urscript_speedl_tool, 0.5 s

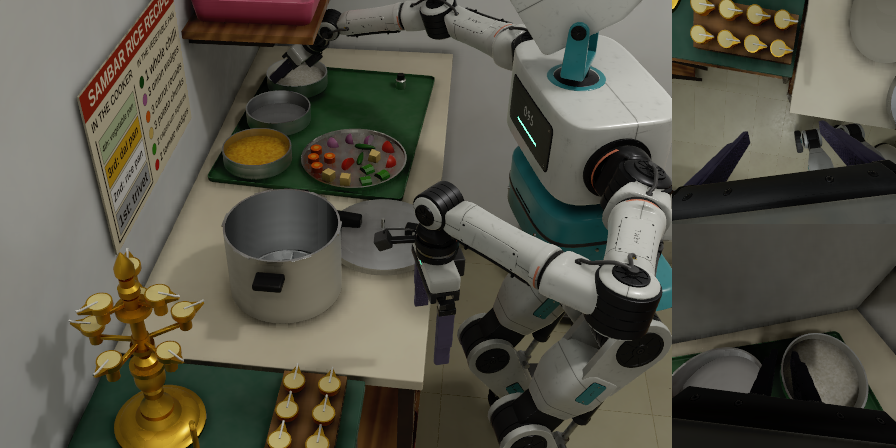R -185 1114 2067, -57 73 37, 54 -1 84, 24. L 135 1032 1016, 0 100 0, -16 0 99, 128. Base. Camera 1190, -2 62 78, 100 3 0

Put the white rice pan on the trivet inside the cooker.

speedl(in_tool([-0.028, -0.003, 0.033, 0.00, 0.00, 0.00]), a=5) # right
rq_move(206) # right
speedl(in_tool([0.000, 0.000, 0.000, 0.00, 0.00, 0.00]), a=5) # left
rq_move(0) # left
set_base([0.000, 0.000, 0.000])
